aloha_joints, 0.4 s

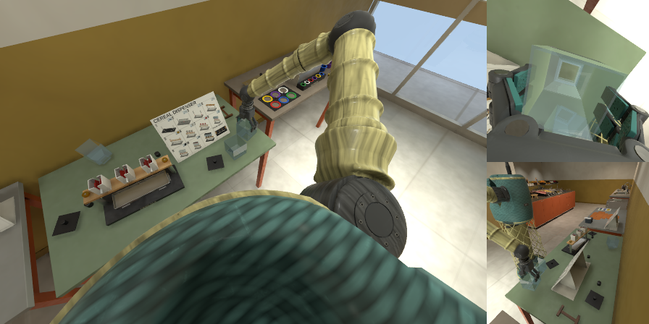R joints 110 52 29 92 -75 -46 -79, 732 -492 878, 1 0 -100, -96 -28 -1, 100. Torso joints 803. Base. Head -34 57. Camera 109 -41 1637, 45 -30 -84, -56 -83 0
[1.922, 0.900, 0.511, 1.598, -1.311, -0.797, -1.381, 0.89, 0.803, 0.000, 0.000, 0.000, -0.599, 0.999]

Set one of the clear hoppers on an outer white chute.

[2.100, 0.935, 0.515, 1.689, -1.299, -0.946, -1.313, 0.85, 0.803, 0.000, 0.000, 0.000, -0.597, 0.999]
